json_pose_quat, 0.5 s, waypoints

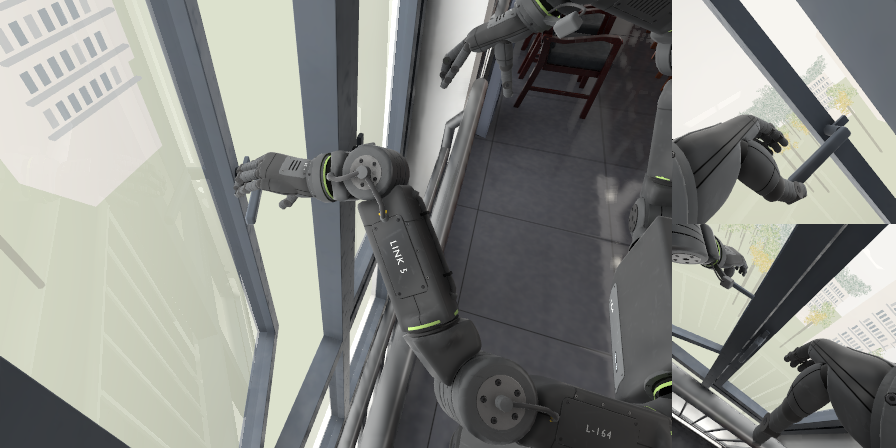R 468 -145 1617, 0 0 -100, 100 0 0, 81, tips 13 -10 103, 18 89 104, 3 90 105, -11 90 102, -24 88 86. L 730 107 1523, 54 -3 -84, -84 -8 -53, 51, tips 12 -7 105, 18 -71 106, 3 -71 105, -10 -72 102, -23 -73 92. Camera 452 501 1957, 26 -63 -74, -93 -36 -2
{"right": {"position": [0.468, -0.145, 1.617], "rotation": [0.000, 0.707, 0.707, -0.001], "gripper": 0.081, "thumb": [0.013, -0.010, 0.103], "index": [0.018, 0.089, 0.104], "middle": [0.003, 0.090, 0.105], "ring": [-0.011, 0.090, 0.102], "little": [-0.024, 0.088, 0.086]}, "left": {"position": [0.730, 0.107, 1.523], "rotation": [0.181, -0.704, 0.652, -0.215], "gripper": 0.051, "thumb": [0.012, -0.007, 0.105], "index": [0.018, -0.071, 0.106], "middle": [0.003, -0.071, 0.105], "ring": [-0.010, -0.072, 0.102], "little": [-0.023, -0.073, 0.092]}}

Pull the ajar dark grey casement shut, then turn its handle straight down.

{"right": {"position": [0.468, -0.146, 1.617], "rotation": [0.001, 0.707, 0.707, 0.000]}, "left": {"position": [0.768, 0.105, 1.475], "rotation": [0.179, -0.704, 0.651, -0.219], "gripper": 0.035, "thumb": [0.013, -0.015, 0.105], "index": [0.018, -0.062, 0.106], "middle": [0.003, -0.062, 0.105], "ring": [-0.010, -0.062, 0.102], "little": [-0.023, -0.065, 0.092]}}
